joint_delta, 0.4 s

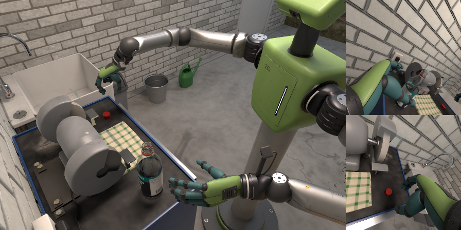R joints 88 44 -77 80 58 -78 51, 694 -293 142, -1 0 -100, 96 -26 -1, 50, tips 15 14 124, 24 79 125, 6 79 125, -10 40 66, -21 39 60. L joints 87 85 -98 130 -10 -24 167, 530 237 207, 51 -82 -27, -86 -48 -18, 96, tips 15 9 124, 21 -102 125, 4 -103 125, -12 -103 122, -28 -102 104. Camera 668 557 728, -21 -71 -67, -96 29 0

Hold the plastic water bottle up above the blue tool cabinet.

R495496498491496508500501t500500500i500500500m500500500r500500499l500500500 L221486763491444495537499t500501500m500500500r500500500l500500500
